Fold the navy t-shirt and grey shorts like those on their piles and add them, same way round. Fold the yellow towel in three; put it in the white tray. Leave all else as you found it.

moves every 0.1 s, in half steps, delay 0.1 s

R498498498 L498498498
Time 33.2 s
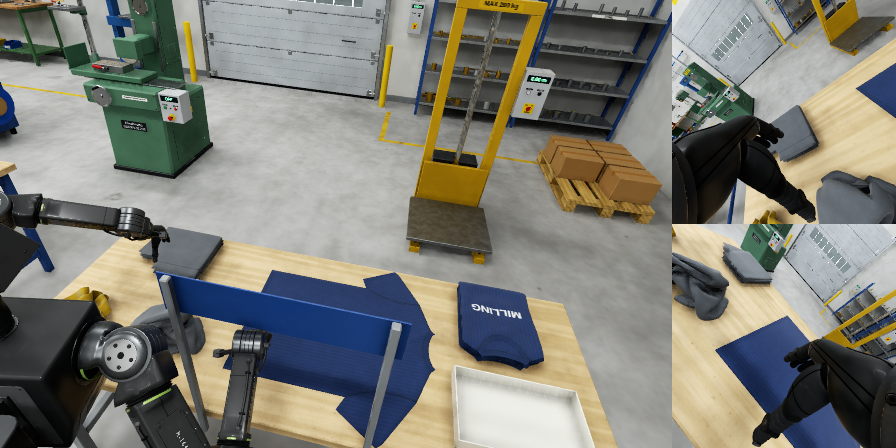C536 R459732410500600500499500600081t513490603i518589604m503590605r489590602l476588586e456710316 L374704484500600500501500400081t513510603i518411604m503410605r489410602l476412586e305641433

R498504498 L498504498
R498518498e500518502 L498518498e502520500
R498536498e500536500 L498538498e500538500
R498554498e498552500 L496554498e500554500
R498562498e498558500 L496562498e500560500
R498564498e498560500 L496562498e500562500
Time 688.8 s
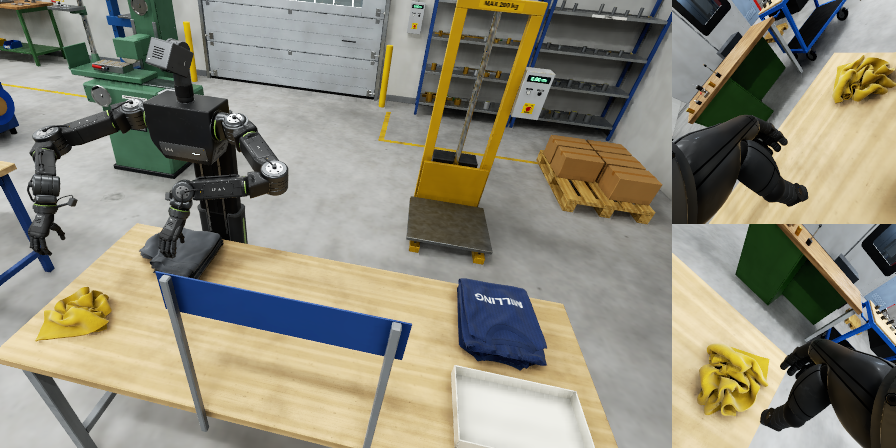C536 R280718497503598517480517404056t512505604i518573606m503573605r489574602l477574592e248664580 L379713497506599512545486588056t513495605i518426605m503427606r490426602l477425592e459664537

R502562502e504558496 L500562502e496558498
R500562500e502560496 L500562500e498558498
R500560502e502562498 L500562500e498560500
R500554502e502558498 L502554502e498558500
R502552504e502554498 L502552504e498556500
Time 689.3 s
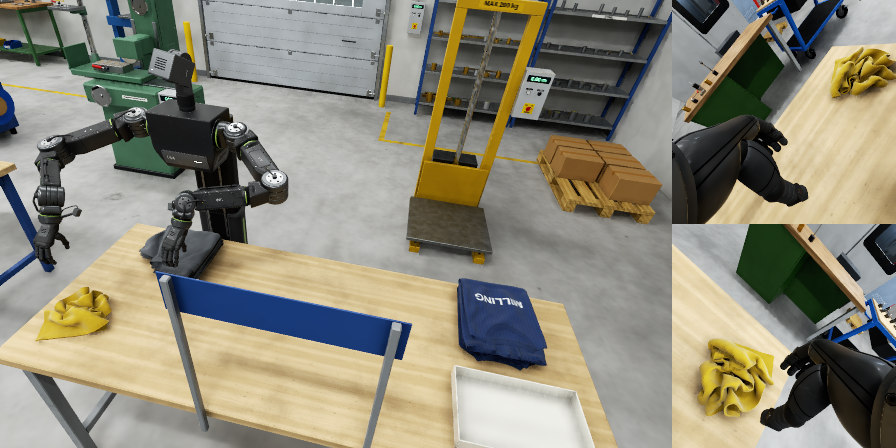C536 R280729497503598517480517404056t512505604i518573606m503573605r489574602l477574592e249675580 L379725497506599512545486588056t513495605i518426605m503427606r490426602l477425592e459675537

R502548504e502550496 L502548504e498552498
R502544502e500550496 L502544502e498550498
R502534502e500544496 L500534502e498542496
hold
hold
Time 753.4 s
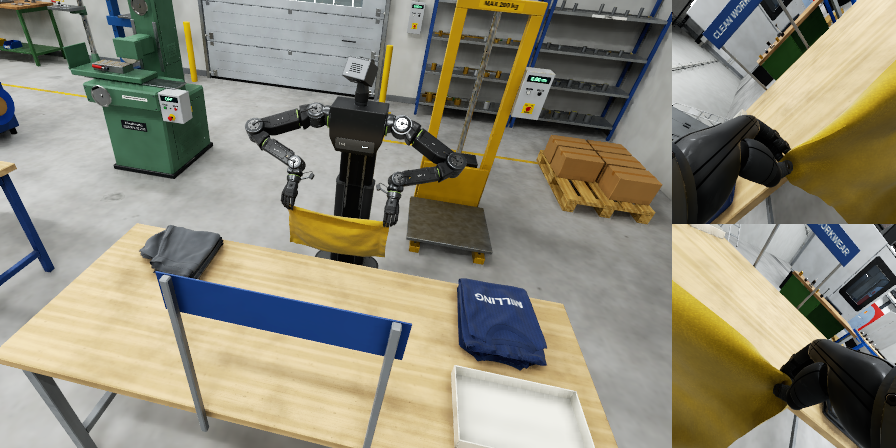C536 R465747618498599489479489403001t513536603i517551605m504550605r489545602l477546592e413687690 L573747595497599489520511597001t511463602i518450606m504450605r490456603l477454592e650695644

B546500501
L500500498 B552501501
B556501501
B558500500
B558500500
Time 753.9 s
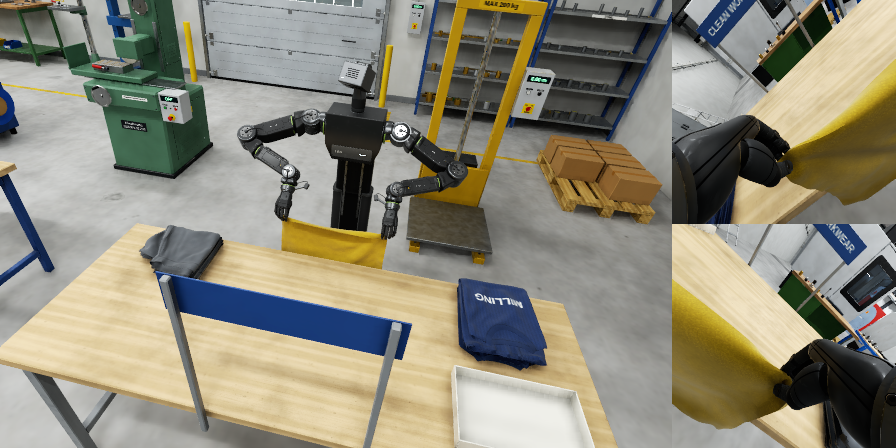C536 R460747592498599490480489403001t513536603i517551605m504550605r489545602l477546592e408687664 L568748570498599489520511597001t511463602i518450606m504450605r490456603l477454592e645695618

B556500500
B551501501
B545500501
B537500501
B528500500
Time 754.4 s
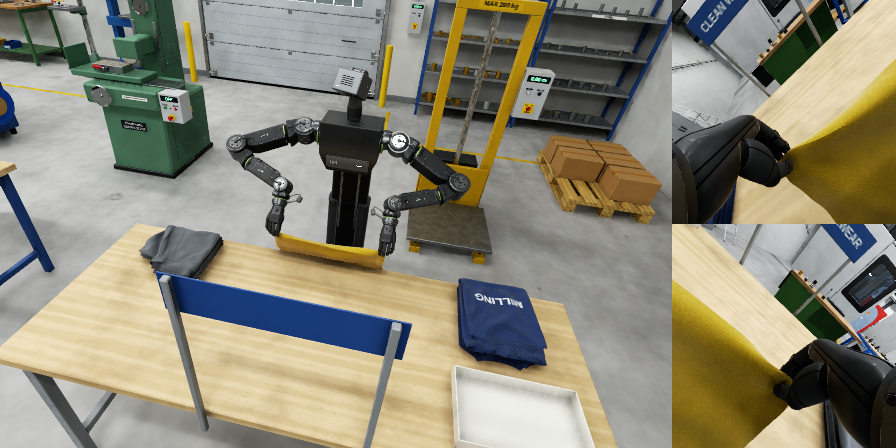C536 R455748566498599490480490403001t513536603i517551605m504550605r489545602l477546592e403687639 L563748543498599489520511597001t511463602i518450606m504450605r490456603l477454592e640695594

B518501500
hold
hold
hold
hold
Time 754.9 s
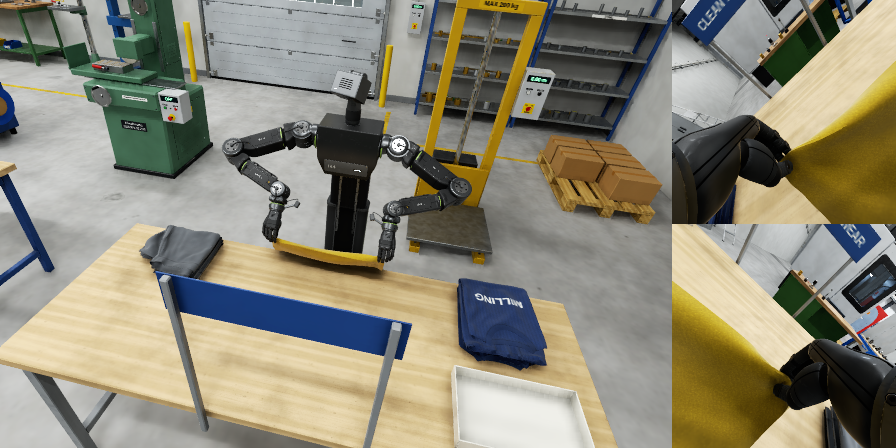C536 R454747560498599490480489403001t513536603i517551605m504550605r489545602l477546592e402687635 L562748538498599489520511597001t511463602i518450606m504450605r490456603l477454592e640695590

hold
hold
hold
hold
hold
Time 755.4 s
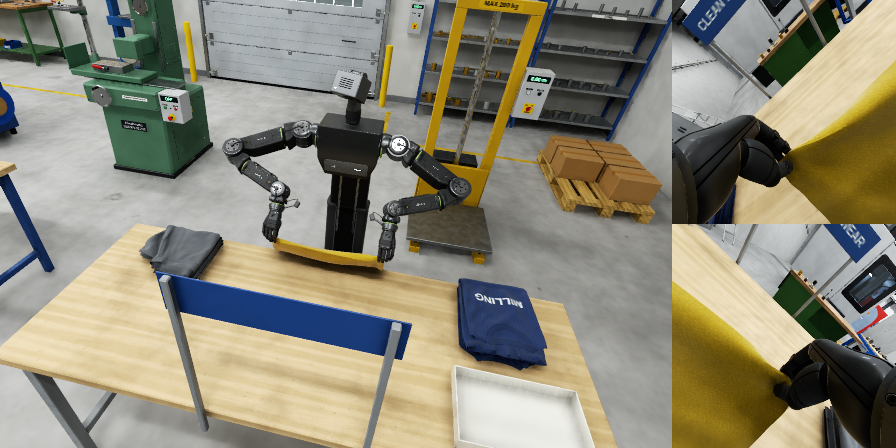C536 R454748560498599490480490403001t513536603i517551605m504550605r489545602l477546592e402687635 L562748538498599489520511597001t511463602i518450606m504450605r490456603l477454592e639695590

R498502496 L498502496
R497506488 L497506488502500500500
R494510475502500500500 L492510475
R491514467504500498500 L491514467504500498500
R487518461 L490518459
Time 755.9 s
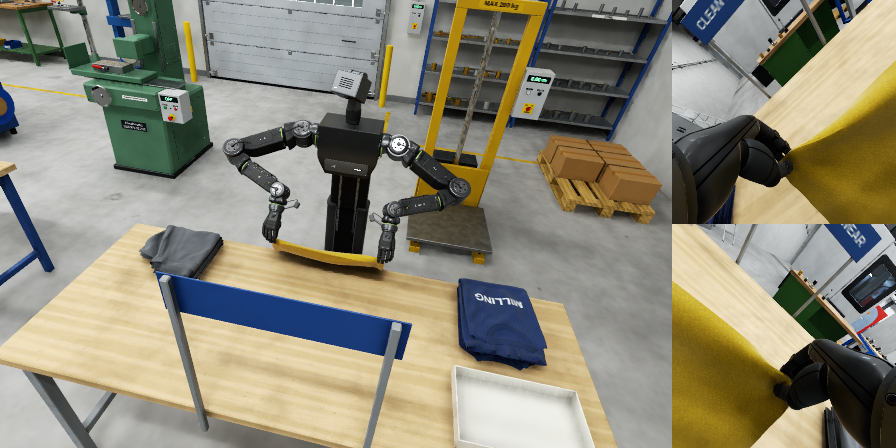C536 R453749558498600490480490403001t513536603i517551605m504550605r489545602l477546592e403688633 L561749536498599490520510598001t511463602i518450606m504450605r490456603l477454592e638696588

R488522457504500498500 L488520455504500498500
R488524455504500500500 L488524453504500498500
R488526455504500500500 L488526453504500498500
R488528455504500500500 L490528455504500498500
R488530457504500498500 L490528455504500500500
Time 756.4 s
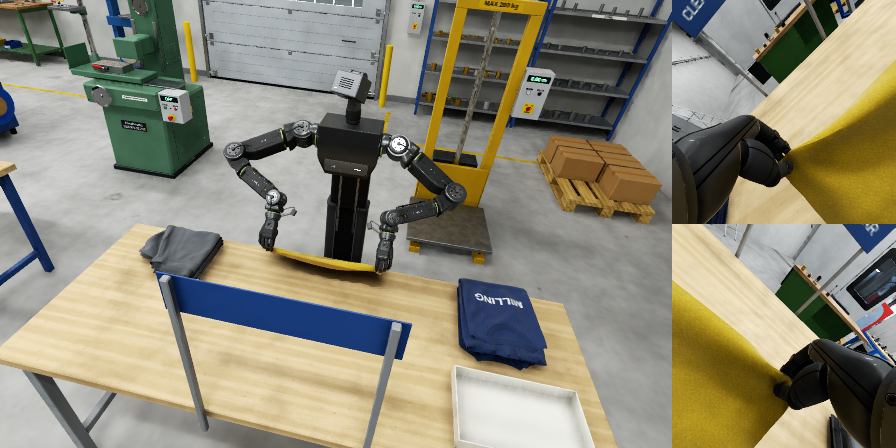C536 R451753549499600494480493402001t513536603i517551605m504550605r489545602l477546592e405691627 L559753526499600494520506598001t511463602i518450606m504450605r490456603l477454592e632700583

R490532459504500498500 L490530457504500500500
R490532459504500498500 L490532459504500500500
R491534461504500500500 L492534459504500498500
R491534461504500500500 L493534461504500498500
R493536463504500500500e521512464 L491536461504500498500
